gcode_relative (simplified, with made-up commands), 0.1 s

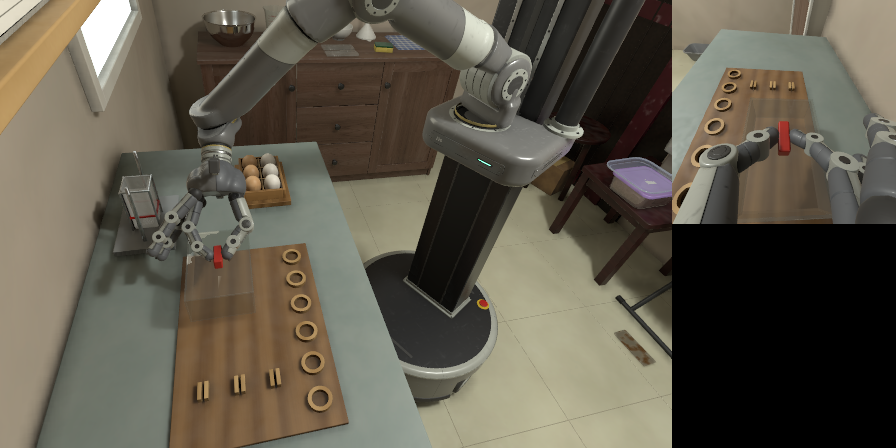R 722 -130 120, 47 67 -57, 83 -55 4, 11, tips 0 -18 175, 30 108 169, 0 16 177, -30 108 169. Base. Camera 940 376 676, -54 -50 -67, -73 68 7

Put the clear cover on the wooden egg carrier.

G91 G1 X0.0 Y0.1 Z0.5 A0.0 B0.0 C0.0 S0.0
M100 (index) 0.0 -2.8 1.5
M100 (ring) 0.0 -2.8 1.5
